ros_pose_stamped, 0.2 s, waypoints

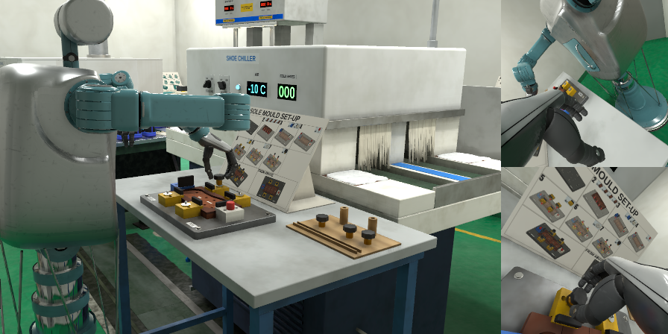R 480 -40 87, 0 0 -100, 95 -32 0, 35, tips 15 22 124, 24 72 125, 6 72 125. L 315 321 153, 0 0 -100, 18 98 0, 64, tips 15 -7 124, 21 -87 126, 4 -86 125. Base. Camera -230 -1279 442, 54 81 -23, 83 -55 1
right_pose: {position: {x: 0.4797, y: -0.0399, z: 0.0871}, orientation: {x: -0.813, y: -0.582, z: 0.000, w: 0.000}}
right_gripper: {position: 0.0346}
right_thumb: {thumb_x: 0.0147, thumb_y: 0.0223, thumb_z: 0.1242}
right_index: {index_x: 0.0237, index_y: 0.0722, index_z: 0.1251}
right_middle: {middle_x: 0.0056, middle_y: 0.0717, middle_z: 0.1254}
left_pose: {position: {x: 0.3153, y: 0.3212, z: 0.1527}, orientation: {x: -0.088, y: -0.996, z: 0.001, w: 0.001}}
left_gripper: {position: 0.0644}
left_thumb: {thumb_x: 0.0150, thumb_y: -0.0069, thumb_z: 0.1244}
left_index: {index_x: 0.0211, index_y: -0.0866, index_z: 0.1257}
left_middle: {middle_x: 0.0039, middle_y: -0.0861, middle_z: 0.1252}
base: {forward: 0.0000, left: 0.0000, turn_left: 0.000}

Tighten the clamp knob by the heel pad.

right_pose: {position: {x: 0.4797, y: -0.0399, z: 0.0871}, orientation: {x: -0.810, y: -0.586, z: 0.000, w: 0.000}}
right_gripper: {position: 0.0386}
right_thumb: {thumb_x: 0.0153, thumb_y: 0.0199, thumb_z: 0.1242}
right_index: {index_x: 0.0236, index_y: 0.0731, index_z: 0.1250}
right_middle: {middle_x: 0.0066, middle_y: 0.0737, middle_z: 0.1254}
left_pose: {position: {x: 0.3152, y: 0.3208, z: 0.1530}, orientation: {x: -0.088, y: -0.996, z: 0.001, w: 0.001}}
left_gripper: {position: 0.0646}
left_index: {index_x: 0.0212, index_y: -0.0870, index_z: 0.1258}
left_middle: {middle_x: 0.0039, middle_y: -0.0857, middle_z: 0.1253}
base: {forward: 0.0001, left: 0.0001, turn_left: 0.000}
